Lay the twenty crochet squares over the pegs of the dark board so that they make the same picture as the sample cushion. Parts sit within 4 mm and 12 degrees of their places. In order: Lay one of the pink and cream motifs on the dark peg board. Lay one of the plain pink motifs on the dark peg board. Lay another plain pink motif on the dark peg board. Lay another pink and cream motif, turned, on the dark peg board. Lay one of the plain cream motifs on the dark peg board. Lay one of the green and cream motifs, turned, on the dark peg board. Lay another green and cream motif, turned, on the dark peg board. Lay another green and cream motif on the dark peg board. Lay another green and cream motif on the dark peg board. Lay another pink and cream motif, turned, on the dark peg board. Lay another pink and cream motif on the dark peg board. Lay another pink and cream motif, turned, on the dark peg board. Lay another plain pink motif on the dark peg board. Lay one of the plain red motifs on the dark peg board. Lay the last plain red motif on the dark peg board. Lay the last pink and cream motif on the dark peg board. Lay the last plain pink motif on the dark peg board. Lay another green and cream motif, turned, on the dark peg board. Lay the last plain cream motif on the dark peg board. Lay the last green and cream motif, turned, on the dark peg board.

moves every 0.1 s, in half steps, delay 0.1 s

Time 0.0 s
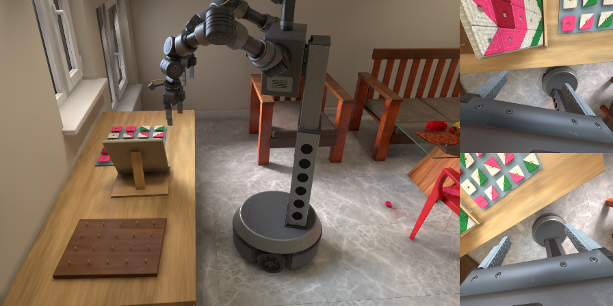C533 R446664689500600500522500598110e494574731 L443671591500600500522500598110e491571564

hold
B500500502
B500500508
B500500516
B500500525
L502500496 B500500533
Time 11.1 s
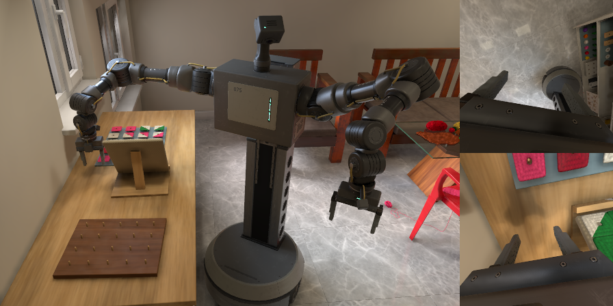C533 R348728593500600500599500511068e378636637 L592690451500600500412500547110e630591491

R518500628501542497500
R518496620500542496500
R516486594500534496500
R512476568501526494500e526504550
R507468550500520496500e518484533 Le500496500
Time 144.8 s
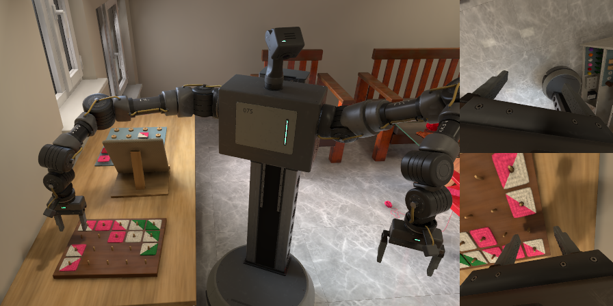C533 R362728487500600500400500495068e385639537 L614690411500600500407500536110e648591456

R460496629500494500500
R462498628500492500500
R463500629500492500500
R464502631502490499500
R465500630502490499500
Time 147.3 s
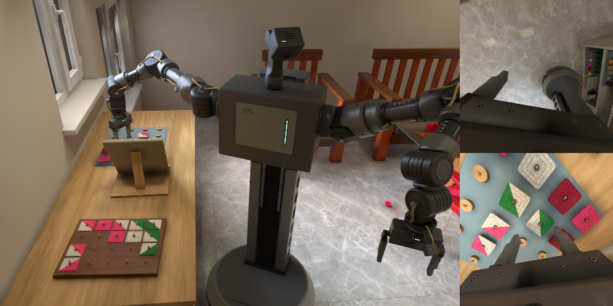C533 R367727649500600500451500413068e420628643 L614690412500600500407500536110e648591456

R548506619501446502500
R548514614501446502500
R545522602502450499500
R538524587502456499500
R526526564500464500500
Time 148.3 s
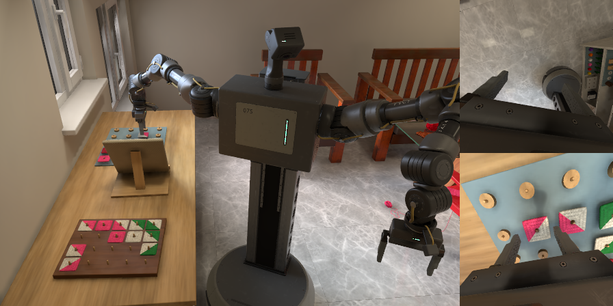C533 R382734685500600500509500400068e425632646 L614690412500600500407500536110e648591456

R499500498
hold
R500502500
R500512500
R500522500
R500526500e499530498
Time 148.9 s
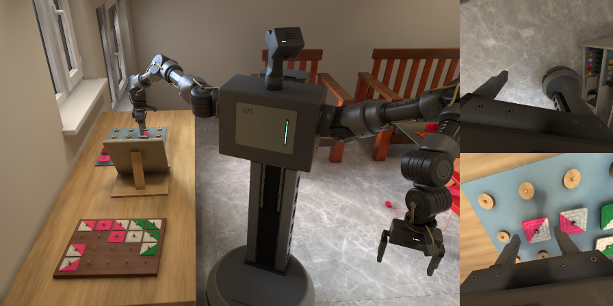C533 R382736684500600500509500400068e425633647 L614690411500600500407500536110e648591456

R500522500e498528501
R500514500e497522499 Le500500500
R500508500502500499472e500514500
hold
hold
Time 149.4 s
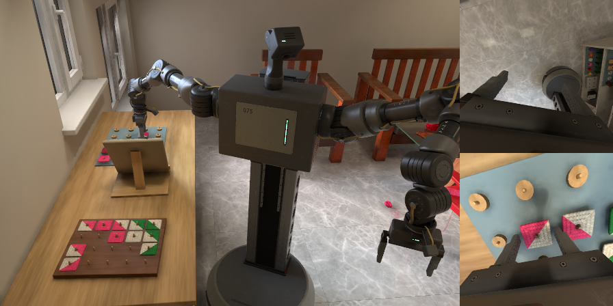C533 R381740684500600500509500400063e425639647 L614691412500600500407500536110e648591455

hold
R500500500
R500488500
R499472498
R495460489500506500500
R490456473499514498500
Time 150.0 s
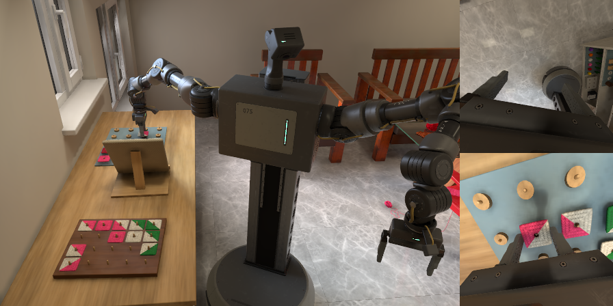C533 R381738684500600501509501400055e425637647 L614690412500600500407500536110e648591456

R481460451497526499500
R470468429498536501500
R460476409500546500500
R454484396500550500500
R451492384500552500500
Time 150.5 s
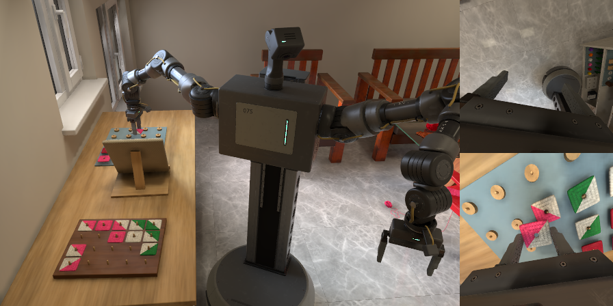C533 R376729671500600500484500401055e426628647 L614690412500600500407500536110e648591456

R450498382500552500500e475518487
R452500381497552499500e468526482
R452500381497550499500e463526478
R454500380500548500500
R453500379500544500500e447512460
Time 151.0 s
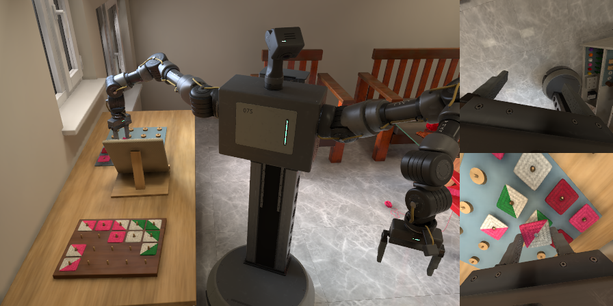C533 R364727641500600500443500418055e420632643 L614690412500600500407500536110e648591456

R456500377500542500500e442504452
R456500377500540500500e440496445
R458500375500538500500e438500438
R461500373497536499500e439508432
R463498372498534501500e440504427
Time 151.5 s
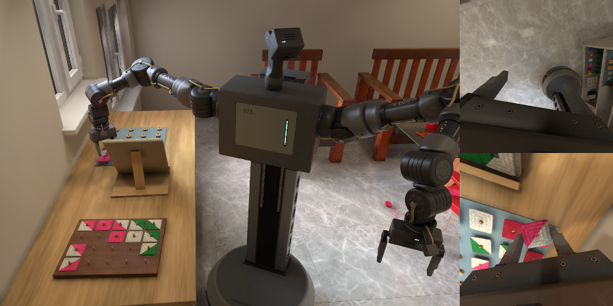C533 R353728610500600500417500444055e405633630 L614691412500600500407500536110e648592456

R466502373500530500500
R469500371500528500500
R472500369500526500500
R480500369500522500500
R490500370500520500500
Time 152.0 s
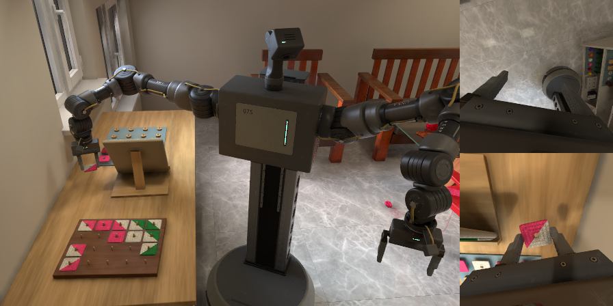C533 R345727578500600500406500467055e391637611 L614690411500600500407500536110e648591456

R500500368498518501500
R511500366498516501500
R520500370500514500500e472516414
R526498368500512500500e477510411
R531500372500510500500e482506410
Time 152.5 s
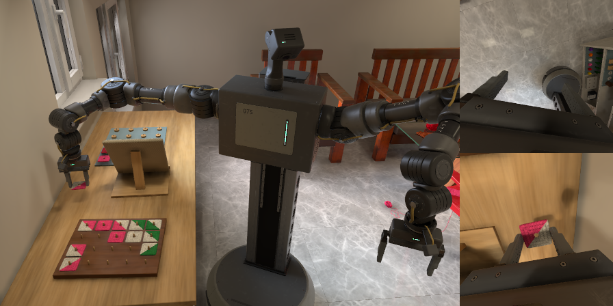C533 R346728545500600500402500482055e383643589 L614690412500600500407500536110e648591456

R537500373500510500500e484506406
R542500375500510500500e489498403
R547500374500510500500e493484398
R548504376500508500500e502472393
R550508379500508500500e507470390
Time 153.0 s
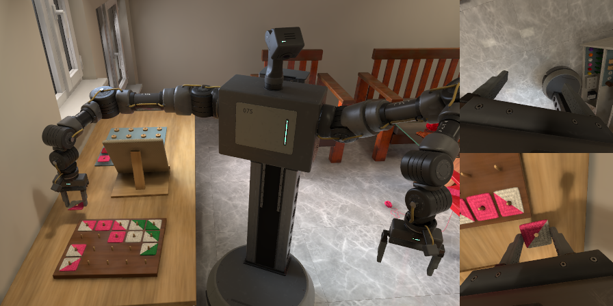C533 R356728513500600500400500491055e380642565 L614690411500600500407500536110e648591456

R546512392e512480398
R540518409499504498500
R528518435
R522518456498502501500
R511512479
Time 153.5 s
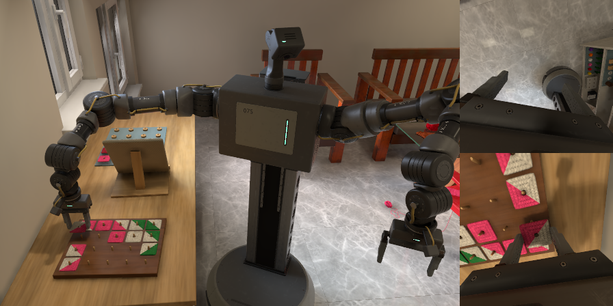C533 R367731488500600500400500496055e384639542 L614691411500600500407500536110e648591456

R505504492
hold
hold
hold
R498506501
R498512501
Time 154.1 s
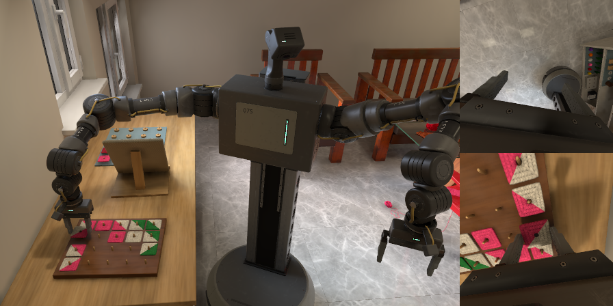C533 R368733485500600500400500496055e384640539 L614690411500600500407500536110e648591456

R500516500
R500518500
R500522500
R501524502
R501518502
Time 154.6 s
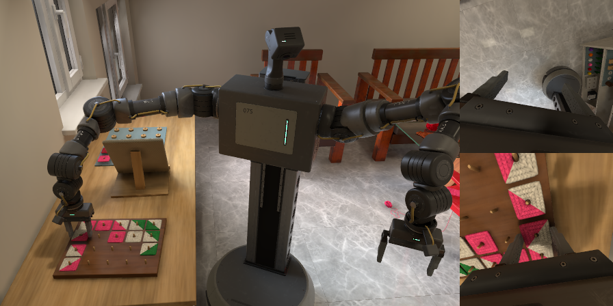C533 R368737485500600500400500496055e384642538 L614690411500600500407500536110e648591456

R500510500499500498510
R499504498499500498509
R500502500500500500500
hold
R501496502500500500504
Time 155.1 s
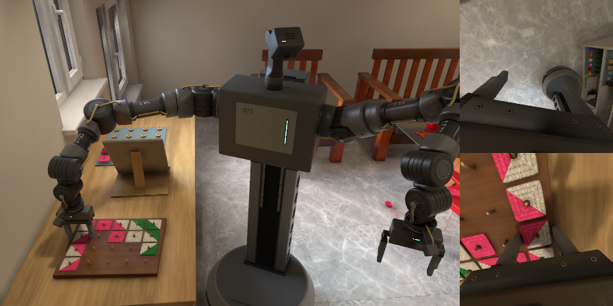C533 R368739485500600500400500496064e385644538 L614690411500600500407500536110e648591456

R500486500
R499472503
R496462512
R492458529
R483464553
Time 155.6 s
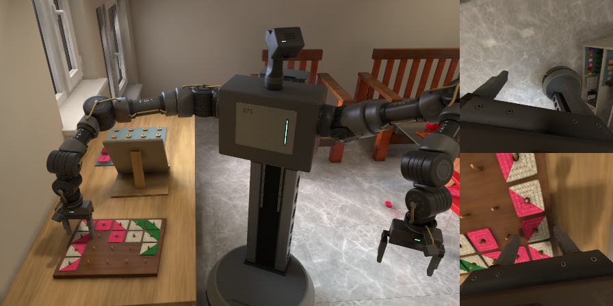C533 R368734487500600500400500496068e384642540 L614690411500600500407500536110e648591456

R477470573
R469478597500498500500
R467484613
R466492623
R467496624
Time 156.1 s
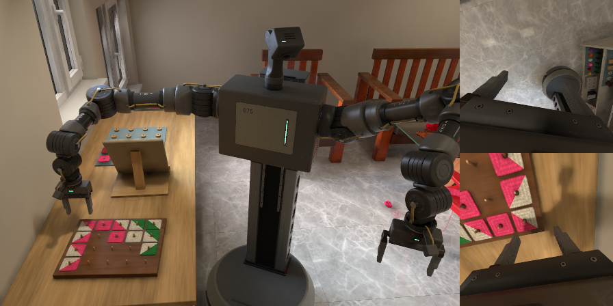C533 R361728508500600499400500495068e381639560 L614690411500600500407500536110e648591456

R467500629
R469500628502498499500
R471500627
R473500627
R474500629
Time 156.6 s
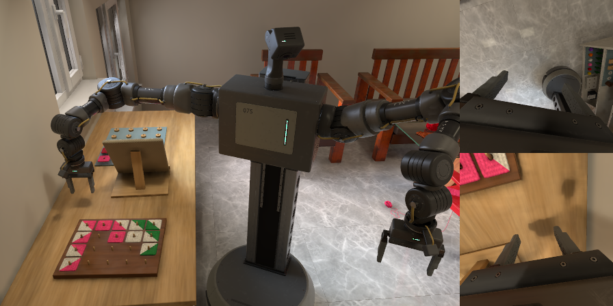C533 R352727540501600500400501494068e382641586 L614690411500600500407500536110e648591456

R477500630
R483502628
R488502628
R494500631e538478576
R500498629e539458570
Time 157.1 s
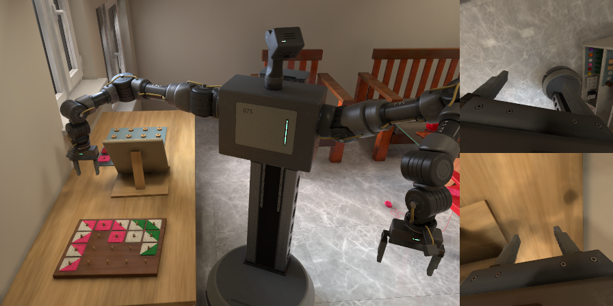C533 R347728572501600500400501494068e390642608 L614690412500600500407500536110e648591456

R515498630e543448565
R531498622501498502500e552460572
R552496614e562468577
R569500608
R589500593
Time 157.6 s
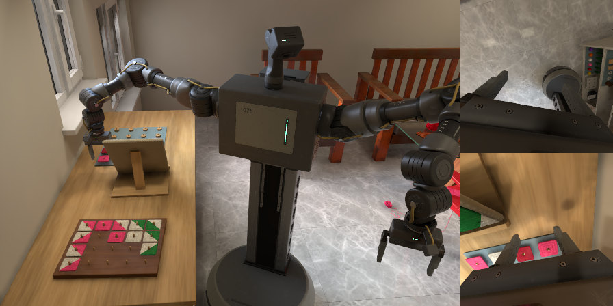C533 R354727603500600500400500493068e402633626 L614690411500600500407500536110e648591455

R602500580
R613500564
R617500552e602488569
R621506540499498498500
R621514531
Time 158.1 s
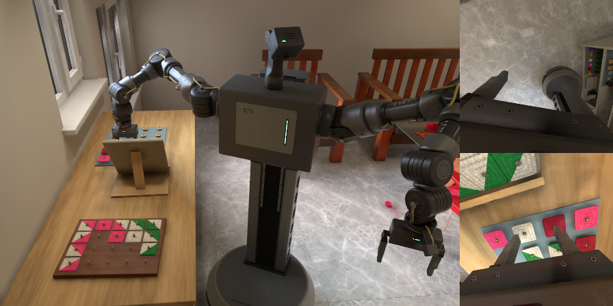C533 R381728621499600500400500493068e425627645 L614690411500600500407500536110e648591455

R610522521
R594526515e559486522
R571526508e531476509
R548522505e509474499
R525514503e501484497
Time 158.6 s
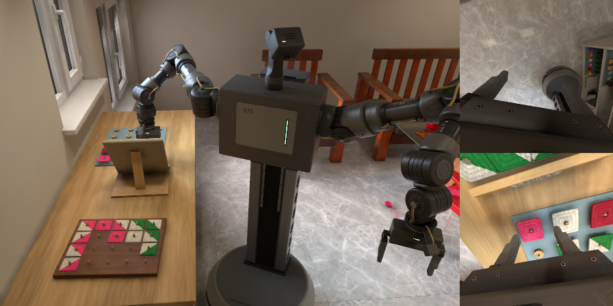C533 R405733626500600500400500493068e442625654 L614690412500600500407500536110e648591456

R508506502
hold
hold
hold
R500512500500498500500e492504498
R498524501e486506497
